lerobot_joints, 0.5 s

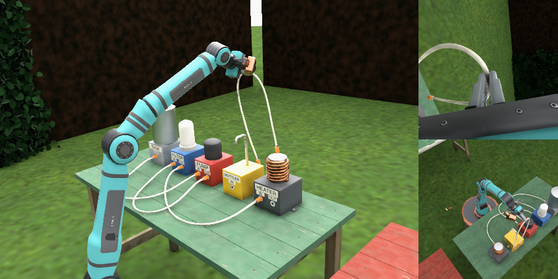R joints 22 11 52 18 59 72, 840 -245 572, 87 -6 -49, 49 -3 87, 7. Camera -646 -1195 882, 73 59 -33, 61 -79 -7
{"j1.pos": 21.5, "j2.pos": 10.9, "j3.pos": 51.9, "j4.pos": 17.7, "j5.pos": 58.6, "j6.pos": 71.8, "grip.pos": 6}

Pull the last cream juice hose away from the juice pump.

{"j1.pos": 30.7, "j2.pos": 1.7, "j3.pos": 58.7, "j4.pos": 26.0, "j5.pos": 62.5, "j6.pos": 64.4, "grip.pos": 0}
